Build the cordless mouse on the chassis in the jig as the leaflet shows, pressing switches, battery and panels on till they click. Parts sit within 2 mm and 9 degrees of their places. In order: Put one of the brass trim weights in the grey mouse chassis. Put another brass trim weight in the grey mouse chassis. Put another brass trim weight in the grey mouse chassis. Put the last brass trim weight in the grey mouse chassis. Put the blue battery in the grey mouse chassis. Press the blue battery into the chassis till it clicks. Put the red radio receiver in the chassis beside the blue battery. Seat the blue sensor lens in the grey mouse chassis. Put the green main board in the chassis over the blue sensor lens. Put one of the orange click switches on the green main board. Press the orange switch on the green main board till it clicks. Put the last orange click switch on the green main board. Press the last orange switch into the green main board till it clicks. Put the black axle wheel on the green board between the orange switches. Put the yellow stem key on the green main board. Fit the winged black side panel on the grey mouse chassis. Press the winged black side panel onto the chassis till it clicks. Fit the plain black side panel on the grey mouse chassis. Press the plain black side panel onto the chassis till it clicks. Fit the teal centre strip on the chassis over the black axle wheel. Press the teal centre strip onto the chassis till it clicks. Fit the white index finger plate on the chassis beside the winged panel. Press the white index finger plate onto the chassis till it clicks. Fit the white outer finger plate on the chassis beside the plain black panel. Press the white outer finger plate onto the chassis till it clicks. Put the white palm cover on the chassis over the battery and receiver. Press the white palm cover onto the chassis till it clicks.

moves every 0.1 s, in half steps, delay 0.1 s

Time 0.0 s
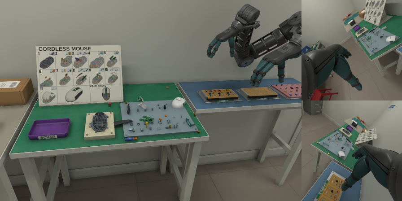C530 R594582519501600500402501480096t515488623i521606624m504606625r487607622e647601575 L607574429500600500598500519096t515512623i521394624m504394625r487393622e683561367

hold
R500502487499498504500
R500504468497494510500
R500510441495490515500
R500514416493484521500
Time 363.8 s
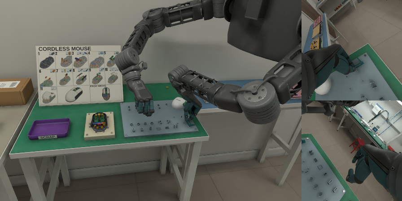C530 R499618432501600495557495418013t517527606i518567608m506543574r490540566e506547535 L549640460480598496404480479000t515460624i516446626m506456572r490459564e581574388

L503492499t501495499
L504478500
L509456501
L514436504
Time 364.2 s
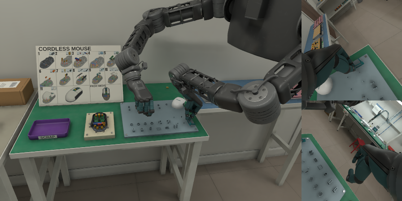C530 R499618432501600495557495418013t517527606i518567608m506543574r490540566e506547535 L550637460480598496404480479000t515459625i517446626m506456570r490459562e581574388

L514432504
L511446502
L507468500
hold
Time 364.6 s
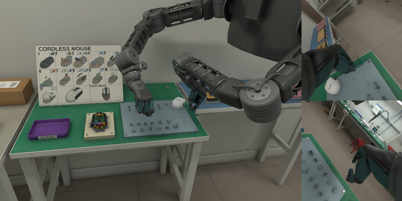C530 R499618432501600495557495418013t517527606i518567608m506543574r490540566e506547535 L552625461480598496404480479000t515459625i517446626m506456570r490459562e580571385

hold
L499500502
hold
B501499500
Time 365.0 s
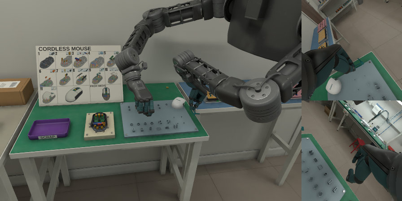C530 R499618432501600495557495418013t517527606i518567608m506543574r490540566e506547535 L553624461481598496404480479000t515459625i517446626m506456570r490459562e580571385

B508497500
L500500500 B521494500
B536490500
B549487499
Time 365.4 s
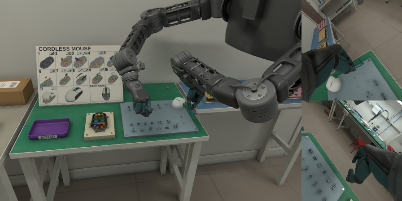C530 R495618431501600495557495418013t517527606i518567608m506543574r490540566e502547534 L548625460481598496404480479000t515459625i517446626m506456570r490459562e576571385

B558484499
B561483499
B559483500
B553485500
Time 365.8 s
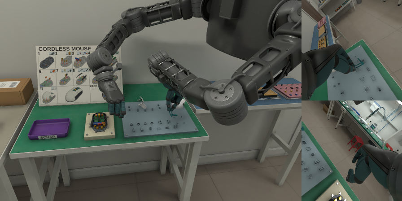C530 R470618427501600495557495418013t517527606i518567608m506543574r490540566e480547530 L524624456480598496404480479000t515459625i517446626m506456570r490459562e554571380

B543488500
B529493500
B513497500
hold
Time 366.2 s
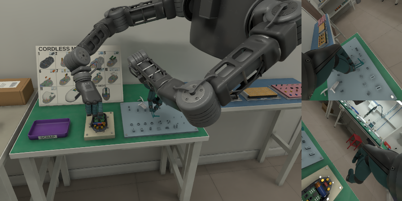C530 R453617423501600495557495418013t517527606i518567608m506543574r490540566e462547527 L507624452480598496404480479000t515459625i517446626m506456570r490459562e535571377

R508504503
hold
hold
hold
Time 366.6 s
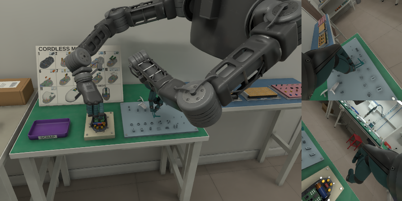C530 R455618423501600495557495418013t517527606i518567608m506543574r490540566e461547527 L508624453481598496404480479000t515459625i517446626m506456570r490459562e535571377

hold
R500482504503492499500 L502482501506508513500
R499464509508486498500 L500464500510516530500
R502450520511478498500 L489454502514522545500
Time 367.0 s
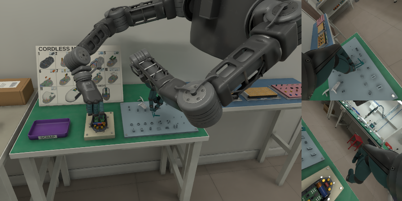C530 R455617424501600495558495419013t517527606i518567608m506543574r490540566e461547526 L508623453478598498404478481000t515459625i517446626m506456570r490459562e535571376

R505450534512474496500 L473458505515526552500
R508454548513472494500 L454468509514528556500
R510460556513474494500 L437478510512526560500
R514470561513474494500e497478517 L423488513509524560500
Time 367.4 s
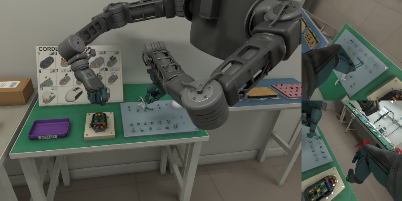C530 R456606432504600505573500431013t517527606i518567608m506543574r490540566e460542526 L500614455443581515418443494000t515459625i517446626m506456570r490459562e536566368

R514480563514474492500e498480518 L415496515508524562500
R512490567513474491500e499488516 L409502516505522563500
R513498565514472490500e500492514 L409508513504518564500
R514510561514470490500e501502506 L413510514504514564500
